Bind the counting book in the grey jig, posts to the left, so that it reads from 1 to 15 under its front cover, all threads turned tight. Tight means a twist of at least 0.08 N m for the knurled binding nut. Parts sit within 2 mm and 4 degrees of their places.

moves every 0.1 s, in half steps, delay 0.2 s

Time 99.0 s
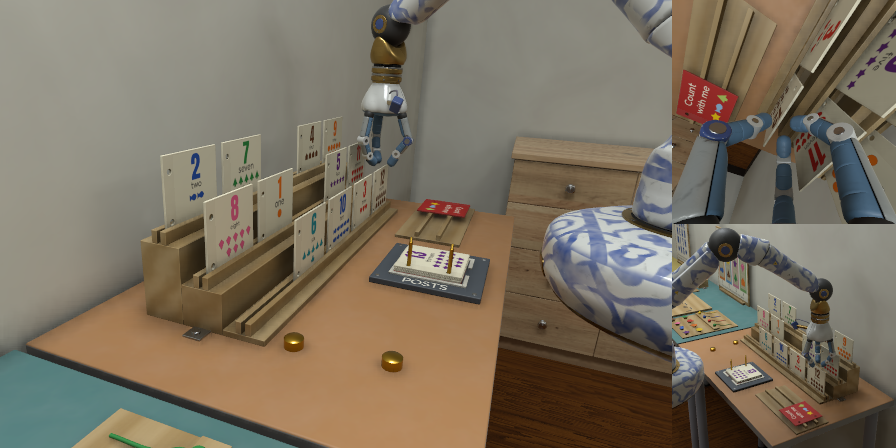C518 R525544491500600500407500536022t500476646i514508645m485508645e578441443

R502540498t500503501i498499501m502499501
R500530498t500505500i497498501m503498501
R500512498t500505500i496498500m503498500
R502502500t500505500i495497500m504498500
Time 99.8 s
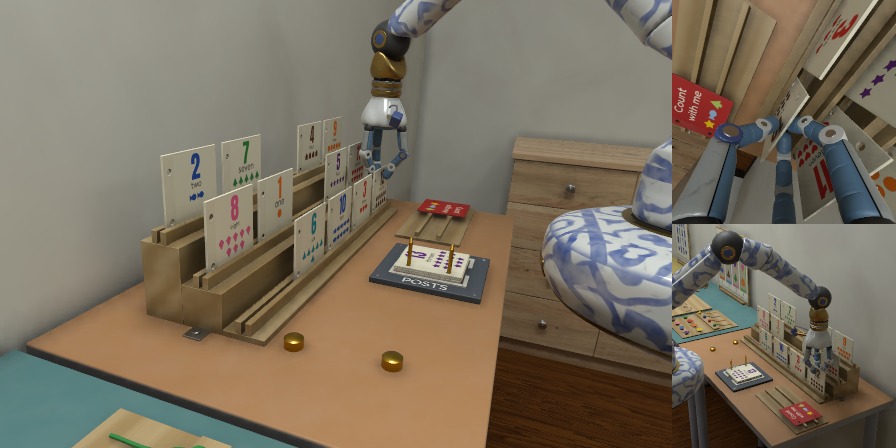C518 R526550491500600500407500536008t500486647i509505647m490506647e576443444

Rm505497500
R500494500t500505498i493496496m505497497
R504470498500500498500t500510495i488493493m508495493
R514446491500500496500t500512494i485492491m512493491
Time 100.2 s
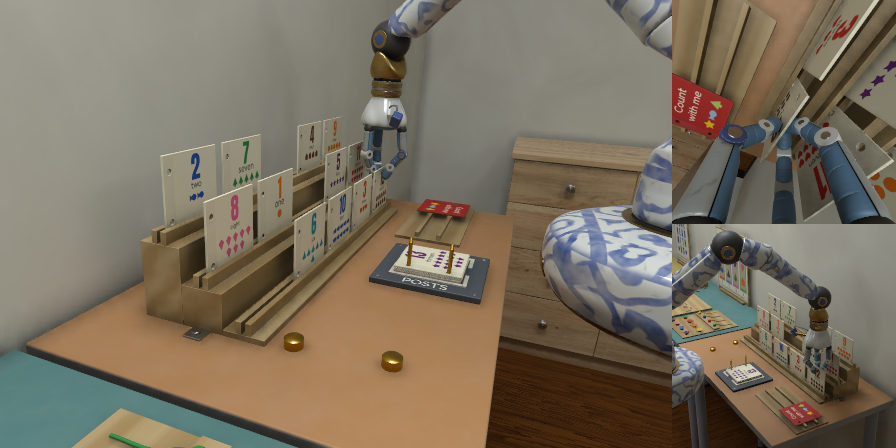C518 R526550491500600500407500536003t500487647i508504648m493504648e576443444

R537432472496500490500
R560438454493500482500
R576472439489500472500i487492491
R579508431487500467500
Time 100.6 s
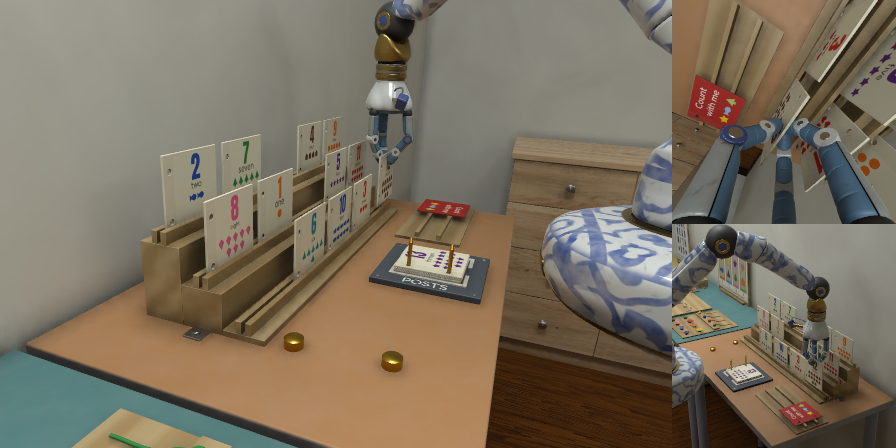C518 R529540488503600499407503536000t500489646i505504647m494504646e580438440

R569534435487500467500
R558544444489500470500
R535540465493500482500
R515528485496500492500
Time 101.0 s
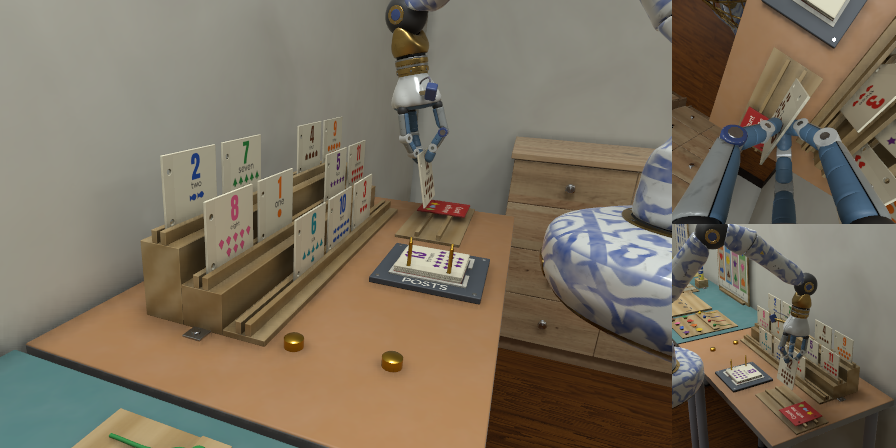C518 R547540473526596490410528535000t500489646i505504647m494504646e580434434

R506514496
hold
hold
R500502500
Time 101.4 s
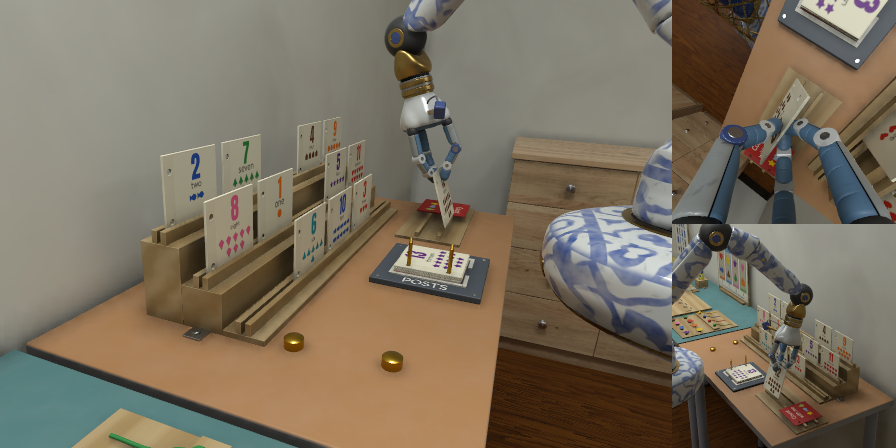C518 R551545469532594488412534534000t500489646i505504647m494504646e579435435

R502512500
R502522498498500500500
R502526498496500500500
R502524498t500508496i490494494m509495494
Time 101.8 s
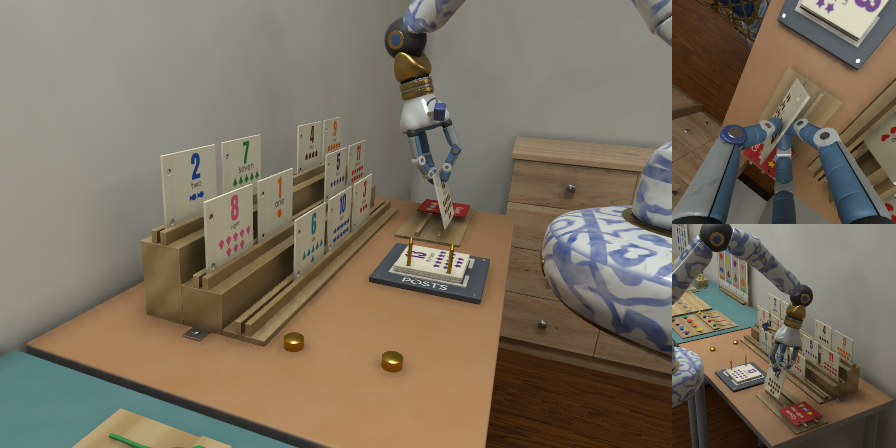C518 R551547469532594487412534534000t500489646i505504647m494504646e578435435

R502514498498500502500t500503499i497498498m503498498
Rt500499500i501500500m499500500
Rt500499500i501500500m499500500
R500500500t500498500i501501500m498501500
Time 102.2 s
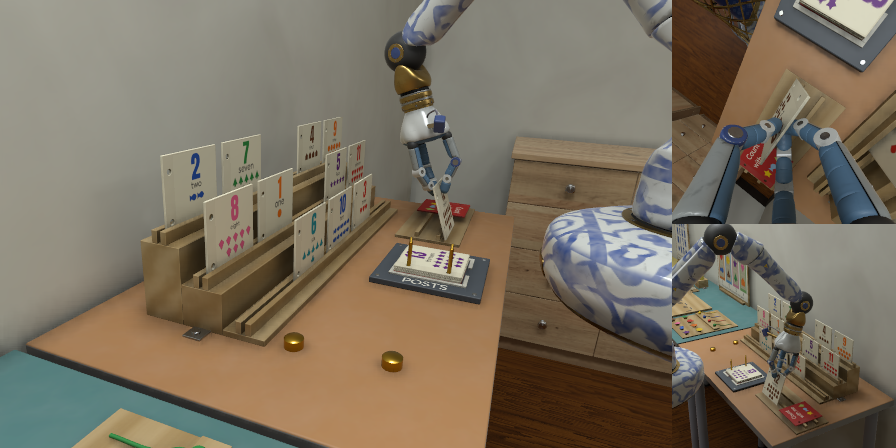C518 R551551468531594485412535533001t500489647i506504647m493504646e577438437

Rt500498499i502501499
Rt500495499i506503499m494503499
Rt500492500i510505500m492505500
Rt500495500m492504500
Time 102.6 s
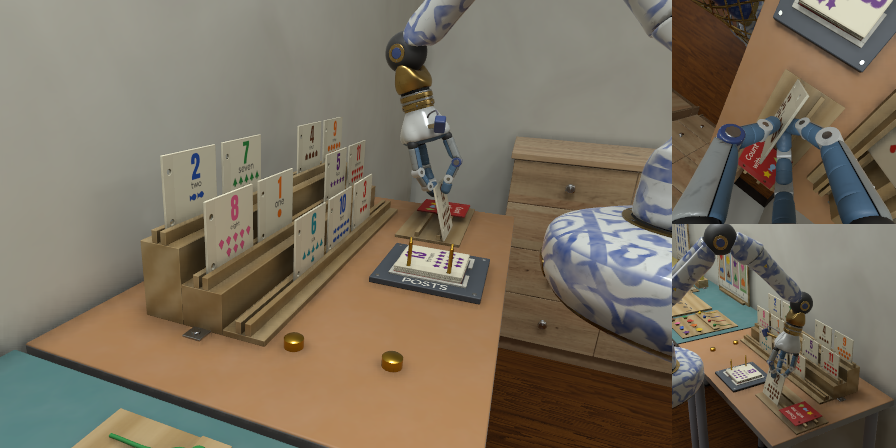C518 R551551469531594485412534533006t500486647i508505647m491505647e577438437

hold
R498502502t500499500i503502500m497502500
R486514507504500498500t500494500i506503500m494504500
R472526509506500498500t500498500i503501500m497502500
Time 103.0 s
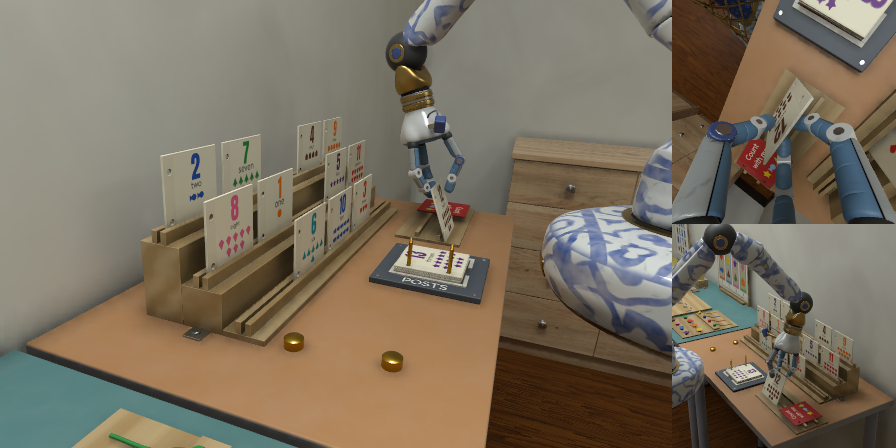C518 R551551468531594485412534533022t500480646i516510647m483509646e577438437

R470536509t500494500i506503500m494503500
R476542507t500498500i503501500m498501500
R482544507t500492500i507504500m494504500
R486542505t500498500i502501500m498501500
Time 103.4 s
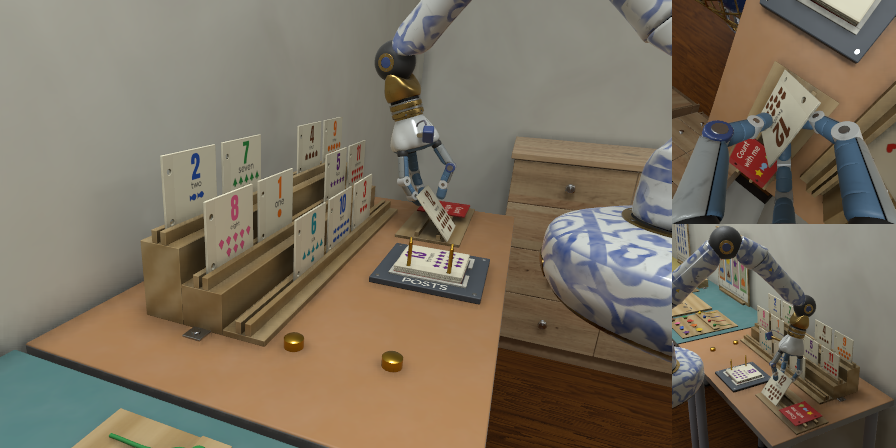C518 R547557470532594488412535534032t500476646i521512647m479512646e573442439

R484520507t500493500i506504500m494504500
R484498507502500504500t500498500i502501500m497501500
R504488498507500518500t500493500i507504500m493504500
R530492489513500533500t500489500i510506500m490506500
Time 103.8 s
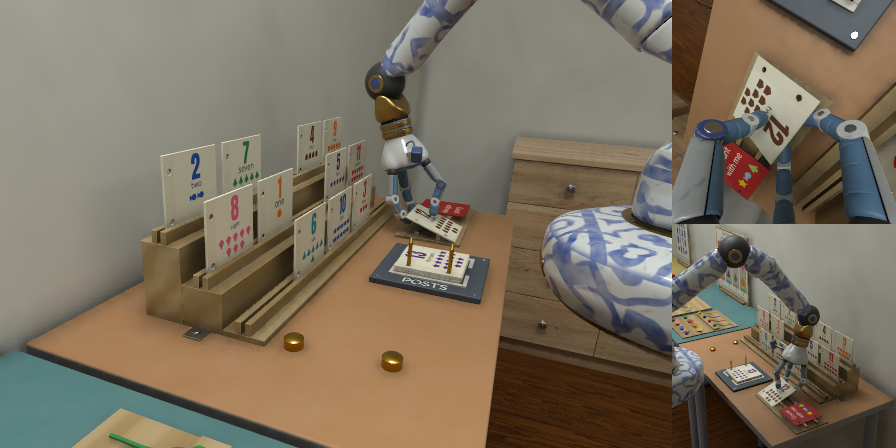C518 R543564472532594488413535534044t500470647i526515647m474515646e568448442

R543496484516500543500t500485500i514508500m487508500
R541500484516500541500t500483500i515509500m485509500
R528502491509500526500t500483500i516509500m484509500
R510500496t500482500i516509500m484509500
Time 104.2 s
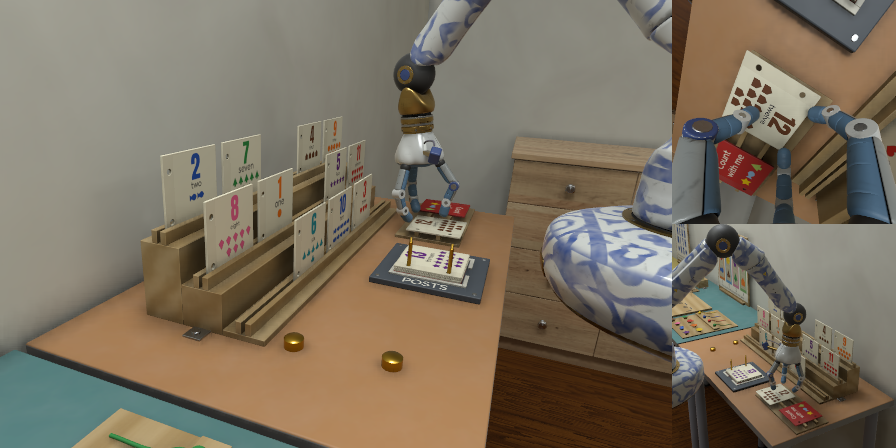C518 R547563470512599496407512536068t500458647i536521647m464521647e579438439

R502500500t500482500i516509499m484509500
R500500500500500500500t500486500i512507499m487507500
hold
R500500500
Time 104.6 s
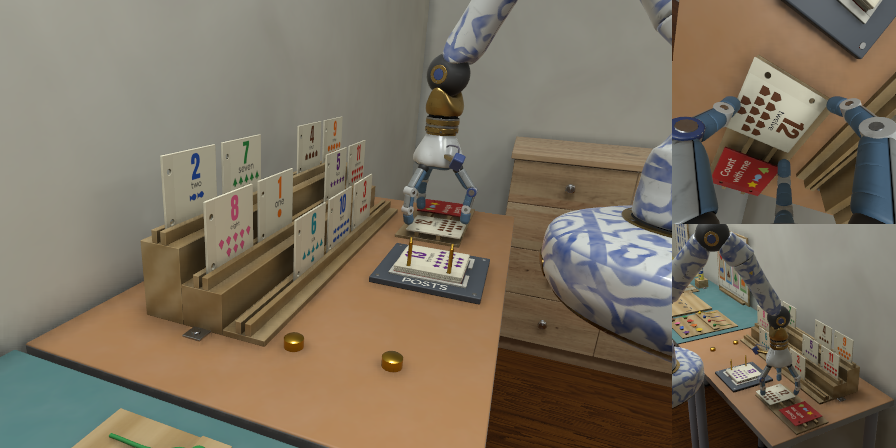C518 R550563469500600500407500536113t500435647i556532647m444532647e585434437

hold
hold
R504520498
R506538496t500505500i497498500m501499500
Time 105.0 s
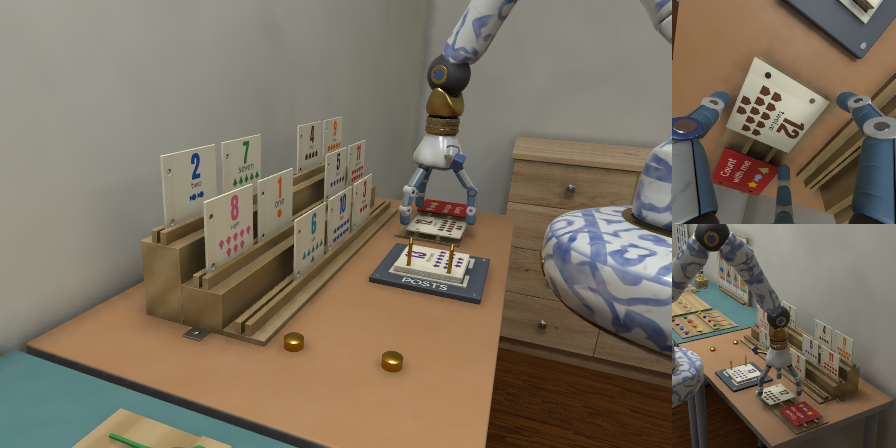C518 R550563469500600500407500536129t500427647i562536646m437536647e585433437

R502528496t500510500i492496500m506497500
R500510498t500512500i489494500m509495500
Ri489494500m509495500
R500500500t500502500i499499500m499500500
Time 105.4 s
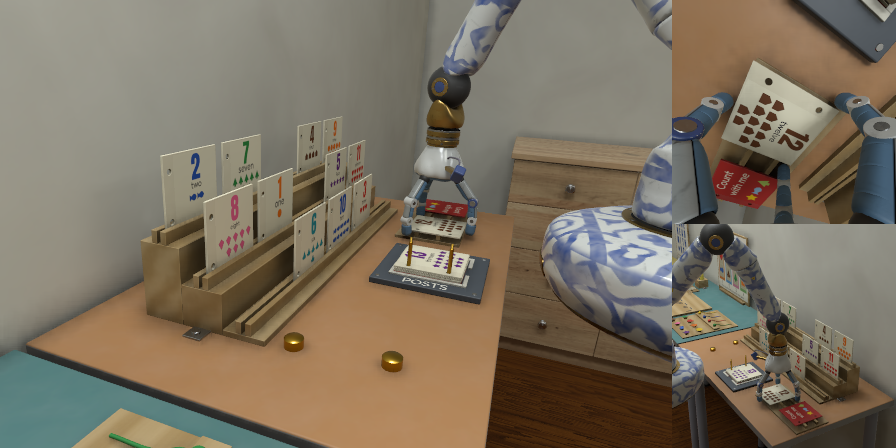C518 R551569468500600500407500536122t500432647i559534646m439535647e583436439

Rt500497501i495497501m504498501
Rt500501501i490495501m510495501
Ri491495501
Ri491496501m509496501
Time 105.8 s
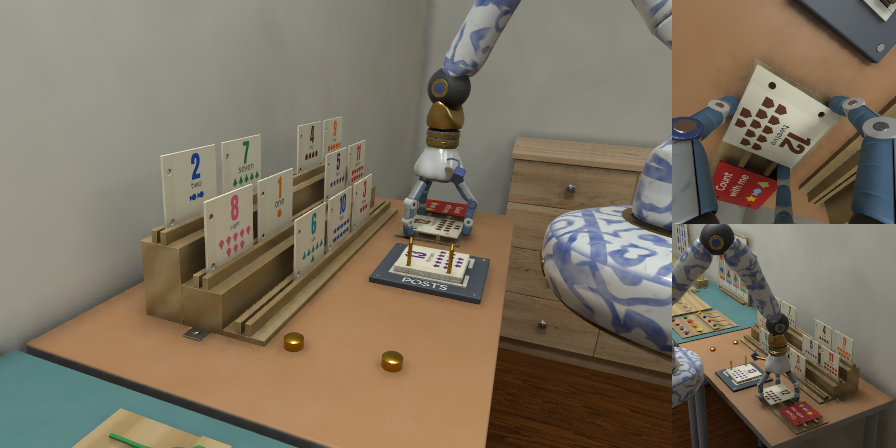C518 R551569468500600500407500536114t500436647i555532646m441533647e582436440

R500494496
R493464476m508497501
R486432449
R481432417
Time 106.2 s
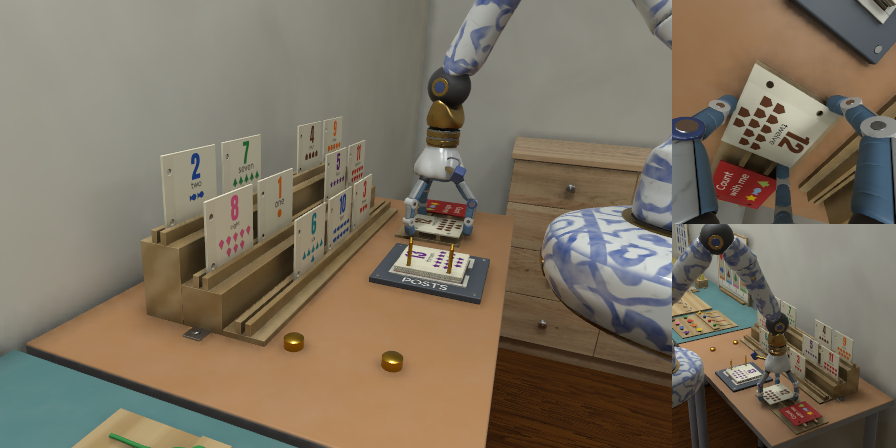C518 R550566466500600500407500536112t500435647i554529647m442531647e583434437

R478452393m509498501
R477472379498500498500
R479484377
R482492395498500498500
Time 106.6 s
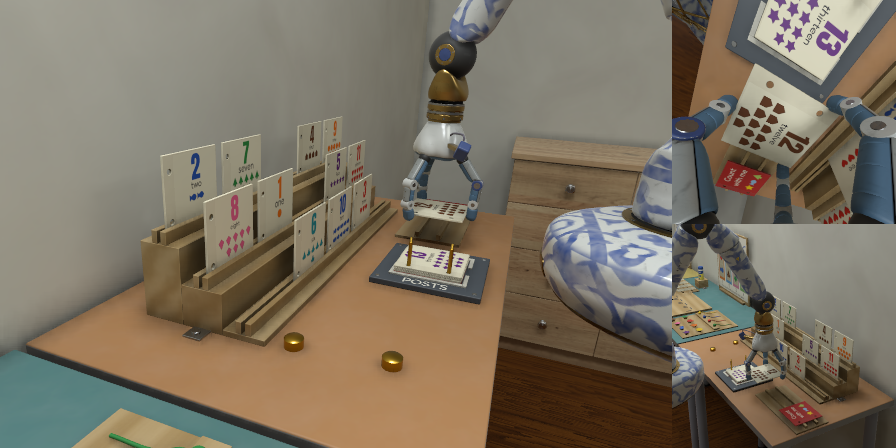C518 R546555448500600501407500536112t500435647i554529647m442531647e586426424

R487494420
R492496452
R495498478
R498500494498500498500i490498500
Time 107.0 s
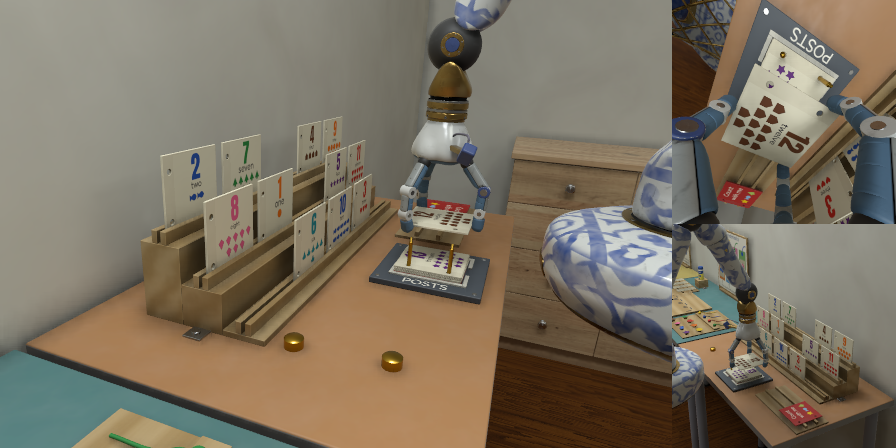C518 R543553428501600501407501536112t500435647i554529647m443532647e585423413

hold
R500500500498500500500
hold
hold
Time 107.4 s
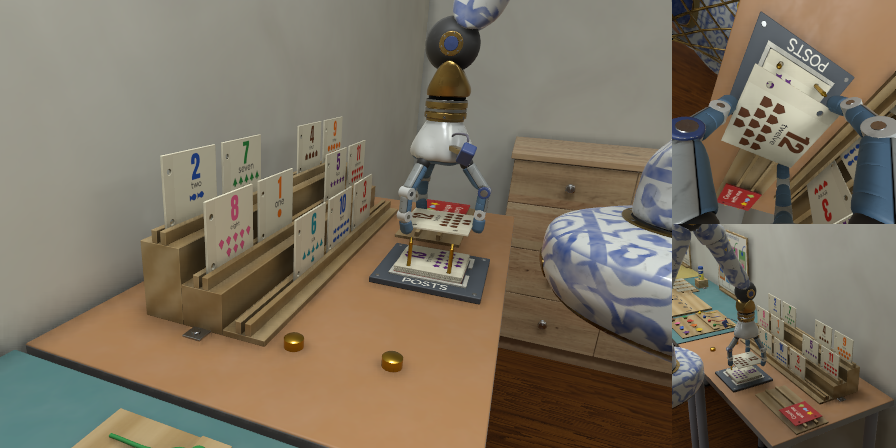C518 R542553427502600499407502537112t500435647i554530647m442532647e584423412

hold
hold
Ri491498501
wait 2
R498506490
R493512480500498500500e488506504
R493516480
R495516486
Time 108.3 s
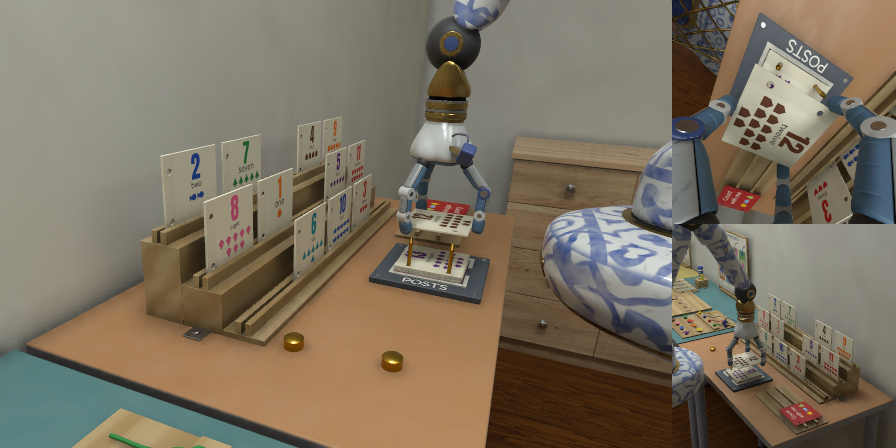C518 R542554426501600499407502537112t500435647i554530647m443532647e584423412

R498518492
R498518498
R500512500
hold
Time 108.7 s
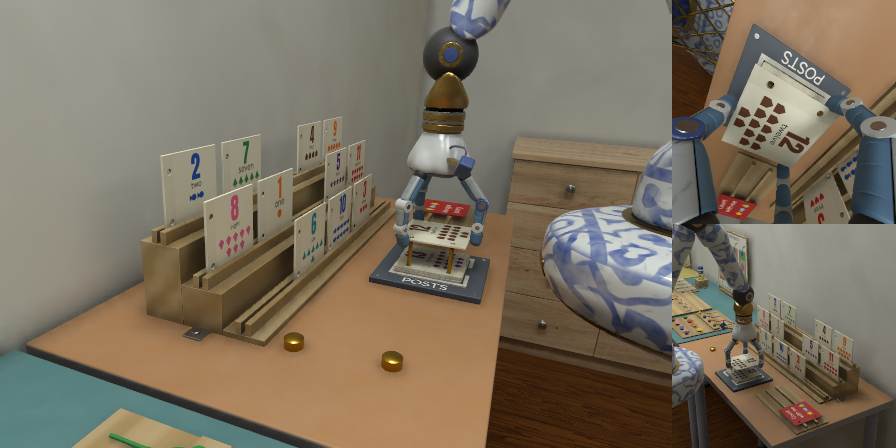C518 R541557423502600499407502536112t500435647i554530647m443532647e581424413

R500502500
hold
hold
hold
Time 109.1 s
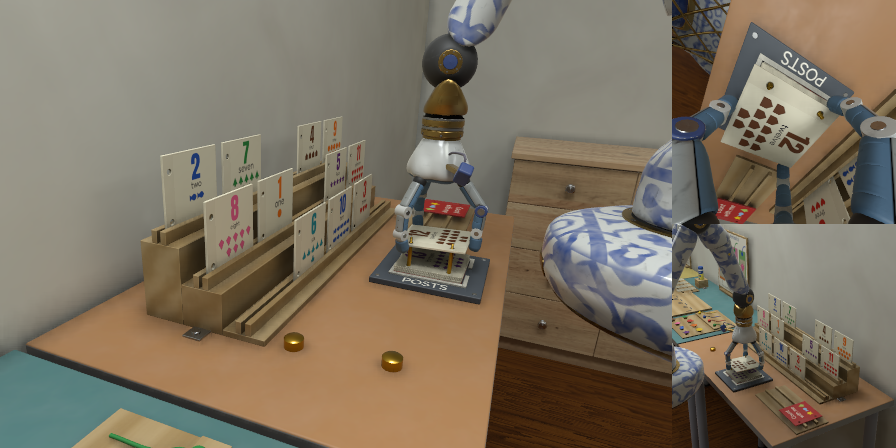C518 R541559423502600499407502536112t500435647i554530647m442532647e579425414

R500514500
R500528500
R500534500
R500532500t500502500i493498500m507498501
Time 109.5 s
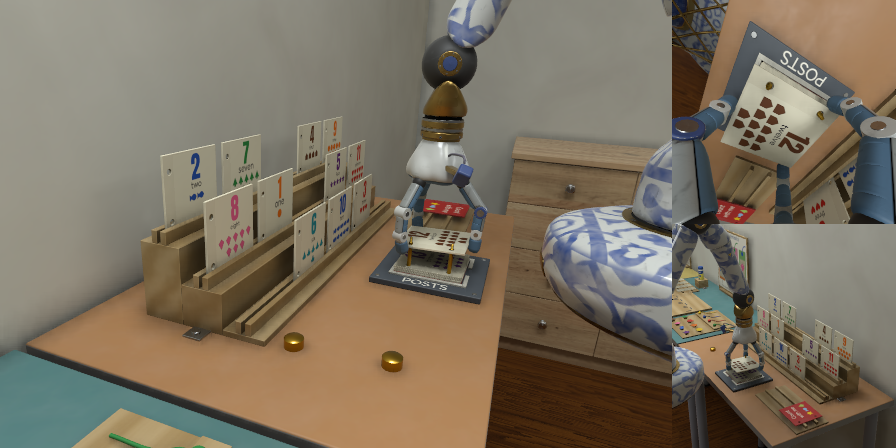C518 R541560423502600499407502536112t500435647i554530647m442532647e578426414

R500520500t500501500i498499500m502499500
R500508500t500499500i501500500m499500500
Rt500498500i501501500m499501500
Rt500498500i502501500m499501500
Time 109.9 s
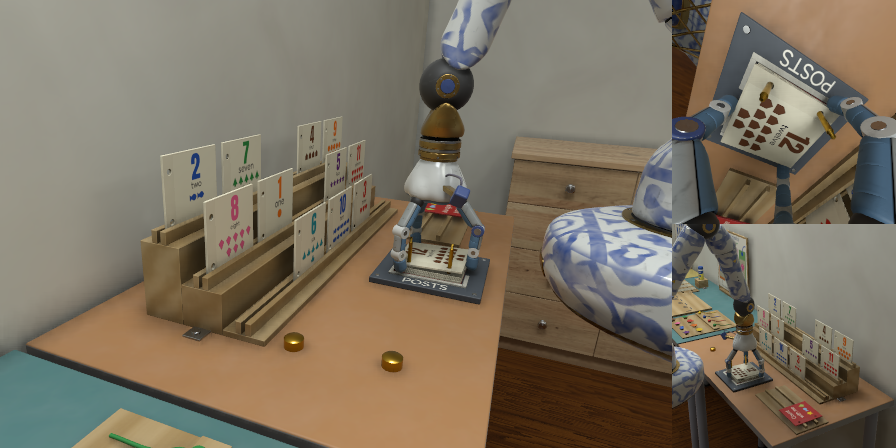C518 R541567423502600499407502536113t500435647i555530647m442532647e573430416

R500500500t500497500i502502500m498502500
Rt500497500i503502500m497502500
Ri504503500m498502500
R500492500i503503500m500501500
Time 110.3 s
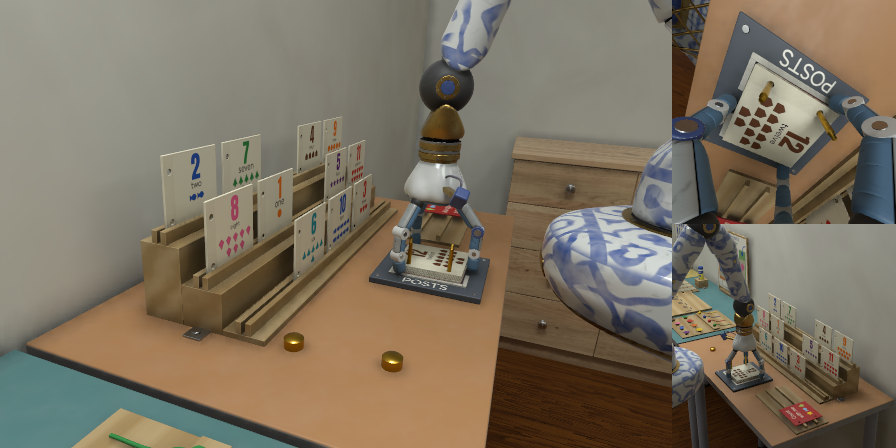C518 R541567423502600499407502536120t500431647i557532647m439534647e572430416

R500462500t500499499
R498434506t500505499i496499500m503499500
R493424526t500511500i491496500m507496500
R482426549t500512500i490494500m510495500
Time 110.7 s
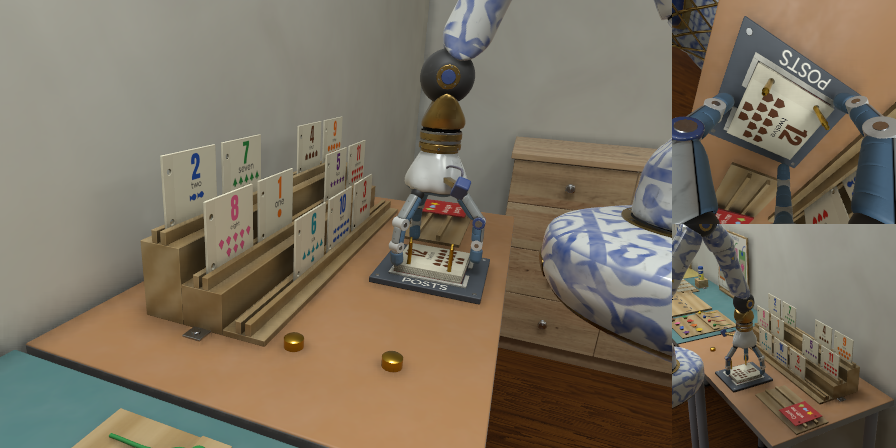C518 R540559423501600499407501536121t500432647i559534647m440534647e579425414

R471430573i490494500m510495500
R466436589t500504500i490494500m510495500
R464442598t500503500i490494500m510494500
R462448602t500505500i490494500m510494500
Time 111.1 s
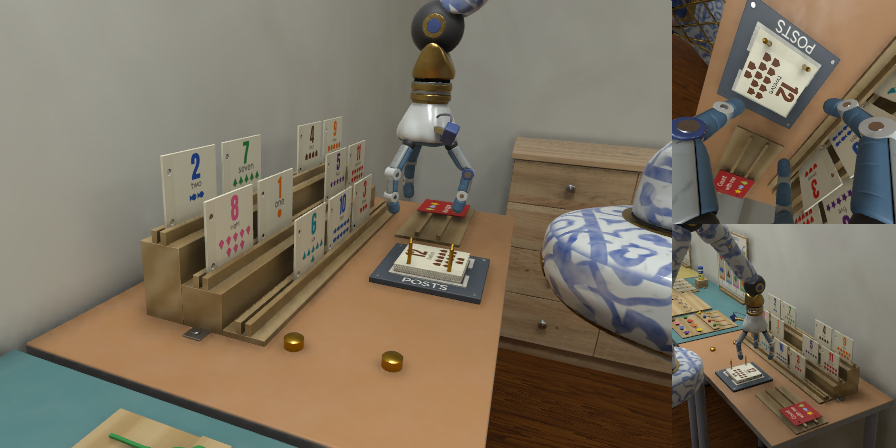C518 R536546435501600499407502536098t500443647i548528647m450529647e586423414

R462458606t500507500i490494500m510494500
R462468608t500508500i489494500m510494500
R460476610502500502500t500509500i489494500m511494500
R460480612t500512500i489494500m511494500
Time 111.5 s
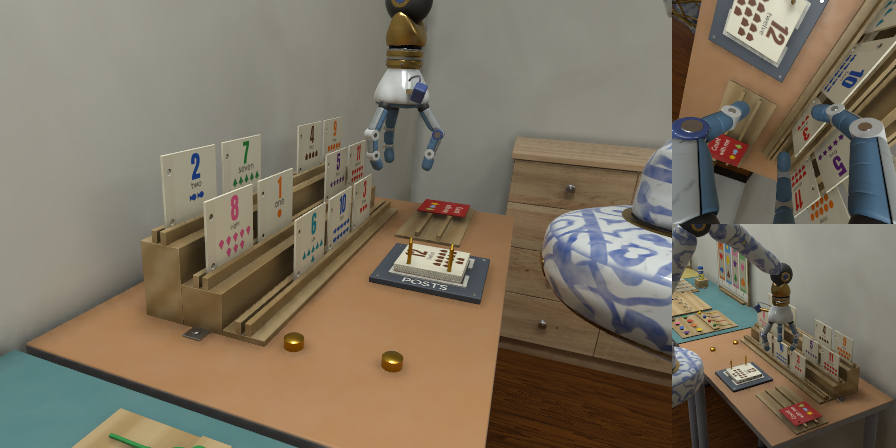C518 R528536457502600498407502535075t500449647i536521647m462522647e585425422

R462482612t500512500i489494500m511494500
R462482608502502502500t500512500i490494500m511494500
R466488597t500513500i495497500m505497500
R469496579t500513500i496498500m505497500
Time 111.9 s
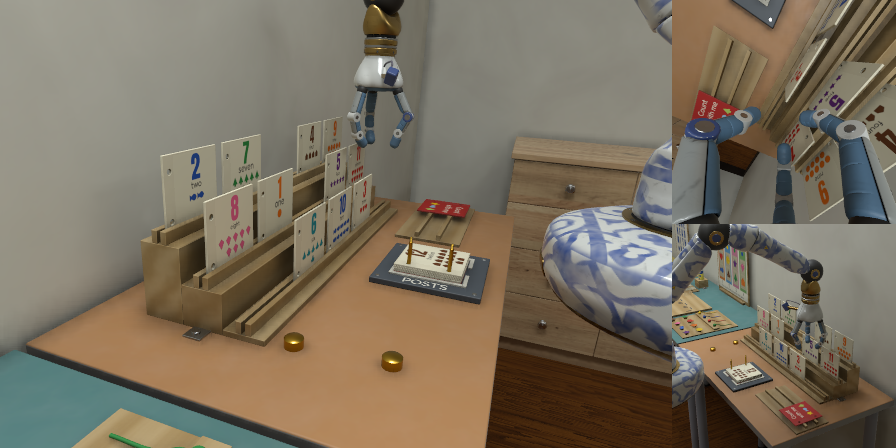C518 R520531481501600499407502535046t500463647i523513647m475515647e579434434

R474508551t500502499i495497499m504497499
R479514525502500502500t500504498i491495497m510494497
R488510506t500501500i499500500m501499500
R496504500502500502500t500506499i498499498m503499498
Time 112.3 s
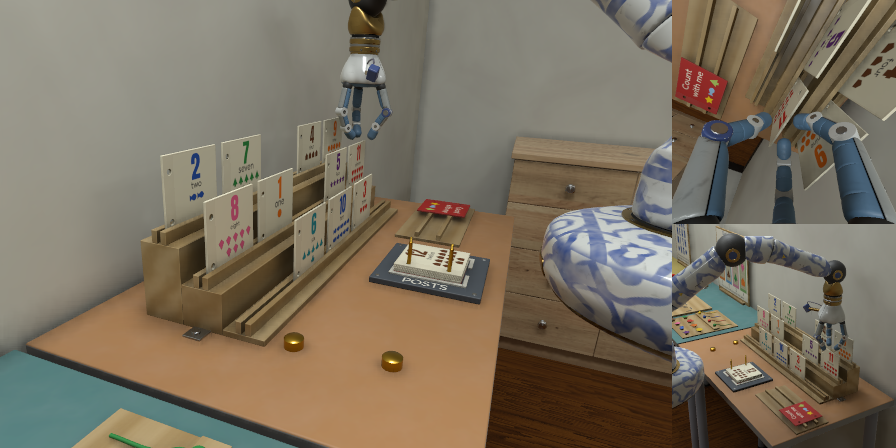C518 R514531496501600499407501536028t500474646i517510647m481511646e572446443

Rt500500501i504502501m497502501
Ri502501500m499500500
R500504498t500502499i496497499m504498499
R498526498t500505500i499499501m502499501
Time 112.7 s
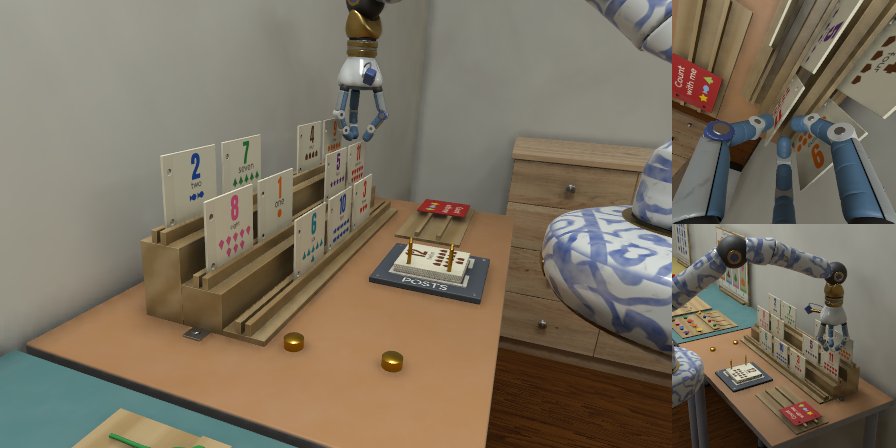C518 R513532496500600500407500536023t500478646i516509645m484510645e571447444

R498542498i498499501m502499501
R498532500t500503501i498499501m502499501
R500512498t500504500i496498500m503498500
R500502498t500505500i496498500m504498500
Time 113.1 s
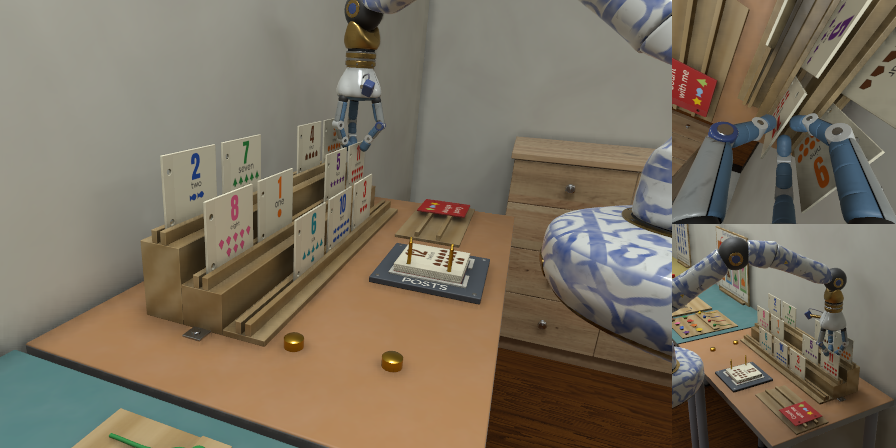C518 R512538496500600500407500536018t500482646i514508646m486508646e570449445

R500502500t500505500i496498500m504498500
Rt500505500i496498500m504498500
Rt500505500i496498500m504497500
Rt500503500i496497500m504497500
